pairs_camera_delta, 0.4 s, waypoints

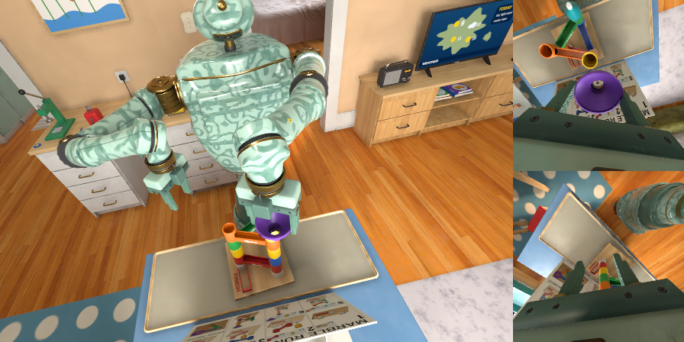R -214 74 708, 13 72 68, 39 -67 63, 53. L 36 109 536, 14 71 69, 93 15 -35, 78. Base. Camera 814, -13 -71 -69

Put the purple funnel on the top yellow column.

R: position x=+1 y=+0 z=+0 | L: position x=-1 y=+3 z=+1 rotation rx=-0.5 ry=+0.3 rz=+0.2 grip=-10 | base forward=+0 left=+0 turn_left=+0.0
